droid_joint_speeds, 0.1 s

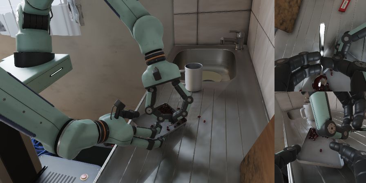R joints 24 57 13 108 81 42 -85, 669 -61 43, 41 81 -41, 84 -51 -16, 86, tips 0 -60 176, 15 31 176, -15 65 178. L joints -35 62 -29 85 44 27 -17, 759 -65 73, 33 -35 -88, -93 -29 -24, 0, tips 0 13 159, 15 -7 160, -15 -7 160. Torso joints 542. Camera 865 -605 469, -32 82 -47, 94 31 -11

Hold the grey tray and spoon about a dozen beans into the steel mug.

[0.00, 0.00, 0.00, 0.00, 0.00, 0.00, 0.00, 0.53, 0.000, 0.000, 0.000, 0.000, 0.000, 0.000, 0.000, 0.000, 0.000, 0.00, 0.00, 0.00, 0.00, 0.00, 0.00, 0.00, 1.00, 0.000, 0.000, 0.000, 0.000, 0.000, 0.000, 0.000, 0.000, 0.000, 0.000]
